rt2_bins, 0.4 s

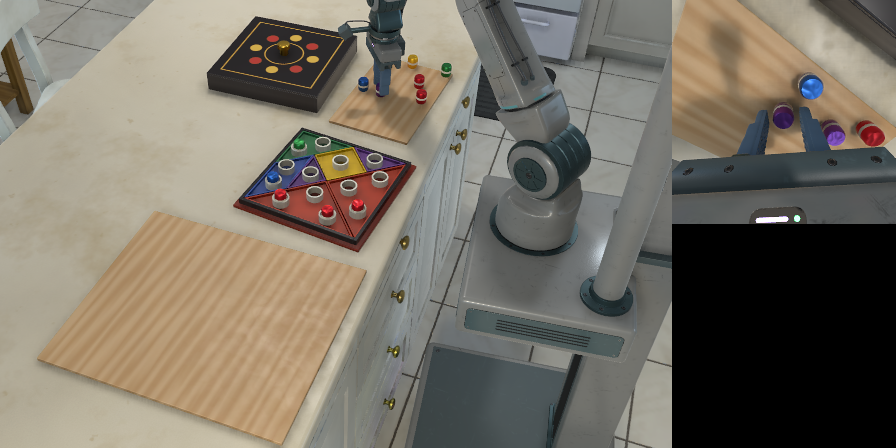R 432 -354 36, 1 0 -100, 49 -87 0, 35. Base. Camera 142 1175 1096, 18 -70 -69, -97 -25 0

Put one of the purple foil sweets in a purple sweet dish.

0 128 129 134 128 128 128 208 128 128 128
